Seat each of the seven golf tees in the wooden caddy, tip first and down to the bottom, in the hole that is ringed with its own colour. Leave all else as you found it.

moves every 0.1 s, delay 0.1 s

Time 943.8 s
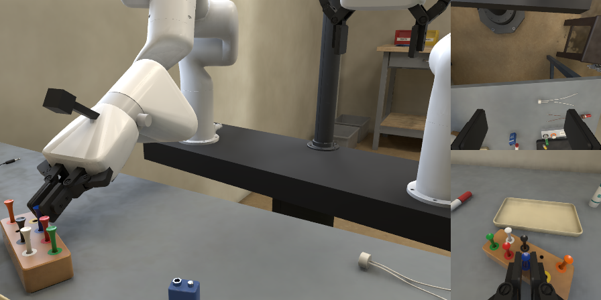C518 R449557360466545418407499538010e482475473 L555512385500600500582500442089e658464407

hold
hold
hold
hold
hold
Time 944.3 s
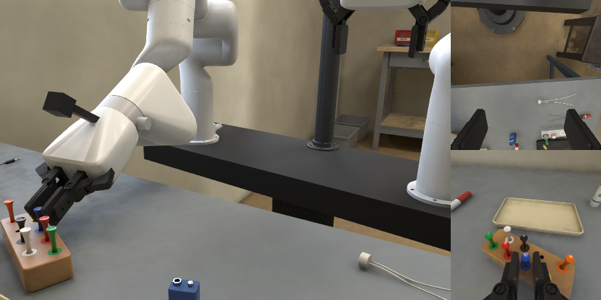C518 R448557360466545417407499538017e482475473 L555512385500600500582500442089e658464407

R503493507
R504486514502500500510
R498484520511498500500
R490491523522495499500
R484496524528494498500
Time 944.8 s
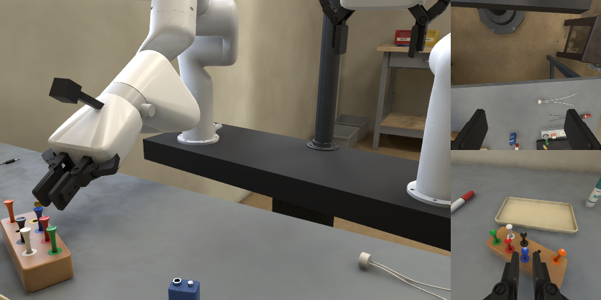C518 R449553364467550420407497537017e483469478 L555512385500600500582500442089e658464407

R487501522530492497500
R488503521530490495500
R481503522532490495500
R480506522532489494500
R484510521532488493500
